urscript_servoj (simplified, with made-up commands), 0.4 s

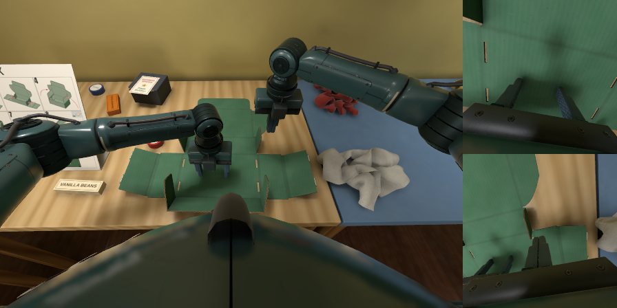R joints 76 27 -80 84 76 -90 56, 522 -115 116, 5 1 -100, -2 -100 -1, 0. L joints 67 22 -89 92 68 -83 69, 435 54 15, 1 0 -100, -3 -100 0, 67. Torso joints 467. Base. Head 0 52. Camera 101 0 528, 62 0 -79, 0 -100 0
right: servoj([1.3281, 0.4719, -1.4008, 1.4581, 1.3178, -1.5702, 0.9851])
right: rq_move(255)
left: servoj([1.1647, 0.3896, -1.5560, 1.6052, 1.1836, -1.4449, 1.2042])
left: rq_move(99)
set_torso([0.467])
set_base([0.000, 0.000, 0.0000])
set_head([-0.0012, 0.9077])

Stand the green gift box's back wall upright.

right: servoj([1.2952, 0.2700, -1.4472, 1.0131, 1.2292, -1.3618, 0.7741])
right: rq_move(243)
left: servoj([1.1394, 0.3839, -1.5740, 1.5779, 1.1706, -1.4169, 1.1886])
left: rq_move(98)
set_torso([0.465])
set_base([0.000, 0.000, 0.0001])
set_head([-0.0003, 0.9057])
